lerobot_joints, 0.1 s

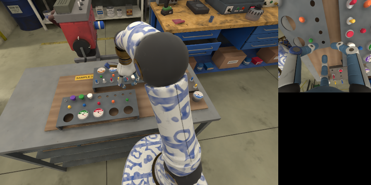R joints -33 21 -20 100 9 61 53, 487 135 1007, -1 1 -100, 73 -68 -1, 39, tips 0 -28 147, 24 13 147, -24 14 147. Torso joints 526. Base. Camera 13 140 1543, 60 -9 -80, -14 -99 0
{"j1.pos": -33.4, "j2.pos": 21.4, "j3.pos": -20.3, "j4.pos": 100.0, "j5.pos": 9.1, "j6.pos": 60.5, "j7.pos": 53.1, "grip.pos": 28, "thumb_x.pos": 0.0, "thumb_y.pos": -27.7, "thumb_z.pos": 146.5, "index_x.pos": 24.2, "index_y.pos": 13.5, "index_z.pos": 146.5, "middle_x.pos": -23.7, "middle_y.pos": 13.7, "middle_z.pos": 146.6, "t1.pos": 526.4, "forward.pos": 0.0, "left.pos": 0.0, "turn_left.pos": 0.0}

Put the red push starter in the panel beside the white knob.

{"j1.pos": -27.6, "j2.pos": 21.0, "j3.pos": -21.5, "j4.pos": 100.7, "j5.pos": 9.3, "j6.pos": 60.3, "j7.pos": 45.6, "grip.pos": 28, "thumb_x.pos": 0.0, "thumb_y.pos": -27.6, "thumb_z.pos": 146.6, "index_x.pos": 24.3, "index_y.pos": 13.6, "index_z.pos": 145.8, "middle_x.pos": -23.6, "middle_y.pos": 13.6, "middle_z.pos": 145.9, "t1.pos": 526.4, "forward.pos": 0.0, "left.pos": 0.1, "turn_left.pos": 0.0}
